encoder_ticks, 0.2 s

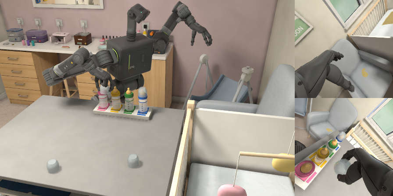R joints 135 108 -91 129 116 -87 -17, 290 -368 200, 1 -1 -100, 70 72 0, 46, tips 14 15 124, 24 76 125, 7 77 126, -10 43 56, -22 42 51. L joints 20 130 26 126 103 -67 62, 400 287 347, 17 4 -98, -96 -20 -18, 96, tips 15 12 123, 21 -106 124, 4 -106 125, -13 -107 122, -28 -104 102. Torso joints 185. Base. Camera 1468 -1010 848, -69 55 -47, 63 77 -2
3590,3274,1014,3516,3362,1054,1851,46,14,15,124,24,76,125,7,77,126,-10,43,56,-22,42,51,2273,3522,2348,3477,3217,1287,2759,96,15,12,123,21,-106,124,4,-106,125,-13,-107,122,-28,-104,102,185,0,0,2048

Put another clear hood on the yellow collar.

3587,3212,1017,3552,3482,1060,1776,32,16,42,118,22,62,122,7,63,122,-10,42,56,-21,42,51,2273,3522,2347,3477,3217,1288,2759,96,15,12,123,21,-106,124,4,-106,125,-13,-107,122,-28,-104,102,185,0,0,2048
